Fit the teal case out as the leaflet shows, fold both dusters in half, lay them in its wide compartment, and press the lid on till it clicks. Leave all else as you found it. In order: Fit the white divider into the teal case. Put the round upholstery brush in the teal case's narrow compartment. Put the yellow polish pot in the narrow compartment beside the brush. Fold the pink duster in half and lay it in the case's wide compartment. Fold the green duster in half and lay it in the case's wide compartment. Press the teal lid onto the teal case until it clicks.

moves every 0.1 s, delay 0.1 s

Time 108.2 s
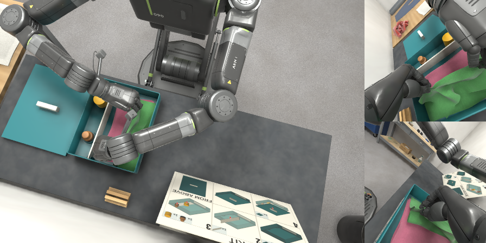C576 R459731326520598494594479473000t514541625i523552626m503550626r487547622l473549609e369695384 L443730286514599496595486473000t514458626i523448626m503449627r488453622l473451609e527693311

R500501501
hold
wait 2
L501499501
R502499500501500501500 L502499501500500501500
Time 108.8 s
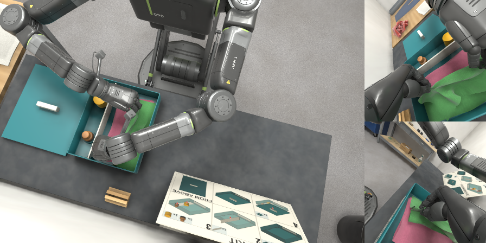C576 R458732326520598494594479473000t514541625i523552626m503550626r487547622l473549609e368696385 L443731286513599496595486473000t514458626i523448626m503449627r488453622l473451609e526693312

R505499500501500504500e503494491 L504499500501500502500
R507499499502500506500e506491485 L505499499501500503500
R509500498502500508500 L506499499501500504500
R510501497503500510500 L506500500501500505500
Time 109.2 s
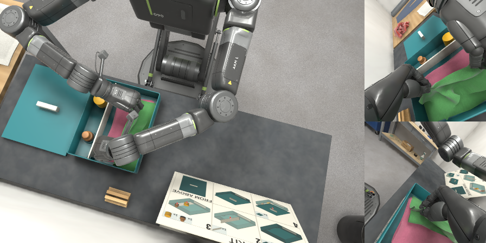C576 R459732326514599496595485473000t514541625i523552626m503550626r487547622l473549609e369694382 L444731285511599497595489472000t514458626i523448626m503449627r488453622l473451609e528694311

R512501497503500512500 L507500499501500505500
R512501497503500514500 L507501499502500506500
R511502498504500515500 L507501499502500506500
R507503499505500516500 L505502500502500506500
